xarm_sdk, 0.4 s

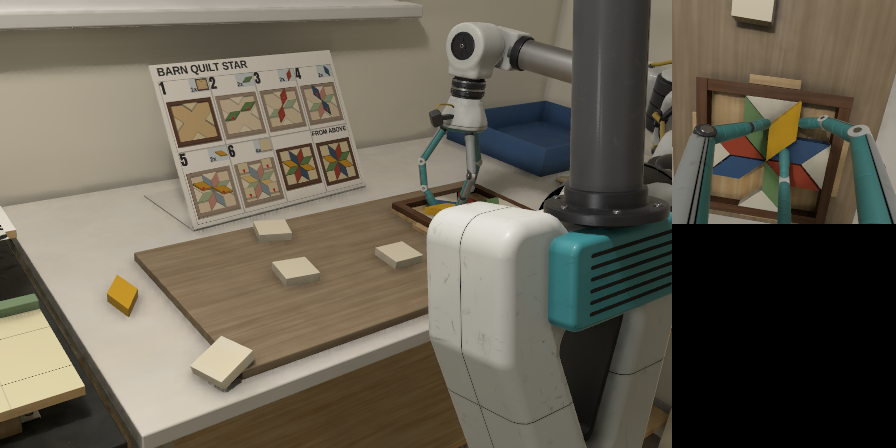R 618 -421 833, -6 6 -100, 93 -36 -8, 45, tips 0 -28 199, 26 15 199, -25 15 199. Base. Camera -221 446 1316, 74 -53 -41, -56 -83 7
arm.set_servo_cartesian([617.8, -420.7, 833.2, -175.4, -1.8, 69.0])
arm.set_gripper_position(221)
arm.move_thumb(0.0, -28.2, 199.4)
arm.move_index(25.7, 14.8, 199.4)
arm.move_middle(-25.2, 15.2, 199.2)
base.move(0.0, 0.0, 0.0)

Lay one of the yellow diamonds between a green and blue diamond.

arm.set_servo_cartesian([616.8, -426.2, 831.2, -175.5, -1.8, 68.9])
arm.set_gripper_position(147)
arm.move_thumb(0.0, -25.4, 198.8)
arm.move_index(23.4, 13.0, 198.7)
arm.move_middle(-23.3, 12.4, 198.5)
base.move(0.0, 0.1, 0.0)
